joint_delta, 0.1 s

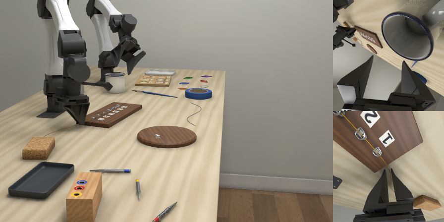R joints -52 -2 130 51 96 72, 222 -470 20, -7 -9 -99, 82 -57 0, 14. L joints 48 -29 144 13 76 30, 215 37 109, 33 -73 -60, 52 67 -52, 75. Camera 753 -1812 432, -18 95 -26, 98 19 1

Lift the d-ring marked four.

R500500500504500500500
